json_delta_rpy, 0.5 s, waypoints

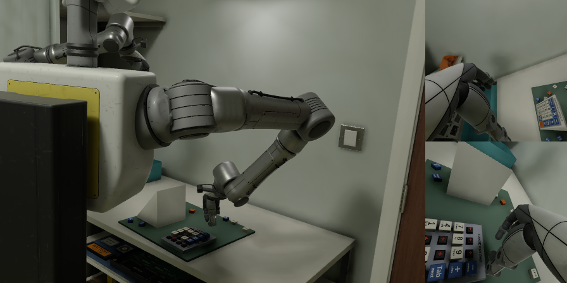R 576 -138 57, -1 1 -100, 83 56 -1, 14, tips 16 30 122, 18 72 124, 7 47 80, -10 43 72. L 591 159 493, 0 0 -100, -100 0 0, 104, tips 9 10 133, 25 -112 135, 6 -113 135, -11 -113 131. Base. Camera -667 -537 621, 93 30 -20, 32 -94 7

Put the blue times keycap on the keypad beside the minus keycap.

{"right": {"position": {"x": 121.8, "y": -13.8, "z": -14.5}, "rotation": {"roll": -0.5, "pitch": -0.4, "yaw": -36.4}, "thumb": {"thumb_x": 0.5, "thumb_y": 0.7, "thumb_z": -0.5}, "index": {"index_x": 0.0, "index_y": -0.2, "index_z": -0.1}, "middle": {"middle_x": 0.0, "middle_y": 0.3, "middle_z": 0.2}, "ring": {"ring_x": 0.0, "ring_y": 0.0, "ring_z": 0.1}}, "left": {"position": {"x": -0.6, "y": 0.2, "z": 0.0}, "rotation": {"roll": -0.1, "pitch": 0.1, "yaw": 0.0}}}
